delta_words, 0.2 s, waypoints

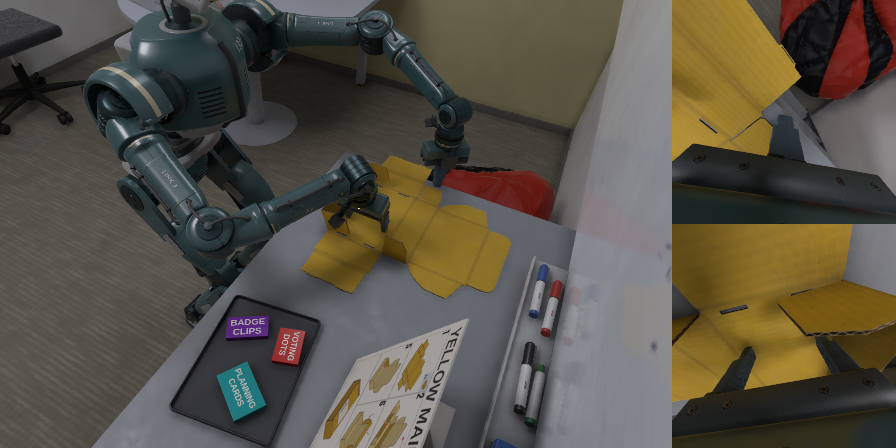R 94 763 748, 17 93 31, -88 0 48, 84. L 290 767 899, -1 100 0, 99 1 15, 0. Base. Camera 1531, 2 72 69, 100 -3 0

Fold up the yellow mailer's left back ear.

R down 14 tipnear 1 close 1 L right 2 down 10 near 2 tipaway 0 open 1 B500500500
